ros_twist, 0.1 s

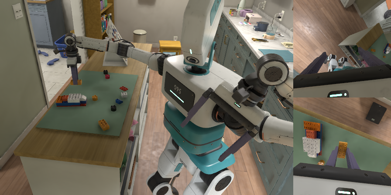R 429 -642 85, 0 0 -100, -36 -93 0, 30. L 250 285 322, 35 -25 -90, 40 -83 39, 128. Base. Camera 637 645 770, -40 -74 -53, -89 45 4

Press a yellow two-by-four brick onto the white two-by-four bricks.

right_twist: {linear: {x: 0.078, y: 0.222, z: 0.041}, angular: {x: 0.00, y: 0.00, z: 0.00}}
right_gripper: {position: 0.020}
left_twist: {linear: {x: 0.000, y: 0.000, z: 0.000}, angular: {x: 0.00, y: 0.00, z: 0.00}}
left_gripper: {position: 0.128}
cmd_vel: {linear: {x: 0.000, y: 0.000}, angular: {z: 0.00}}
